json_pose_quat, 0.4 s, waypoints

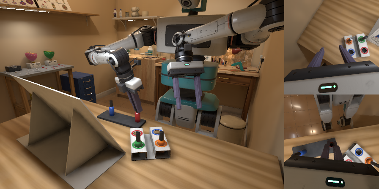R 325 -154 78, -32 12 -94, 36 93 0, 15. L 353 82 154, 40 28 -87, 55 -83 -2, 66. Camera 934 194 413, -83 -44 -35, -47 88 0
{"right": {"position": [0.325, -0.154, 0.078], "rotation": [0.170, -0.181, -0.968, -0.032], "gripper": 0.015}, "left": {"position": [0.353, 0.082, 0.154], "rotation": [0.083, -0.927, -0.276, -0.239], "gripper": 0.066}}

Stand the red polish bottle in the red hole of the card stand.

{"right": {"position": [0.332, -0.150, 0.098], "rotation": [0.172, -0.196, -0.965, -0.034], "gripper": 0.000}, "left": {"position": [0.353, 0.081, 0.154]}}
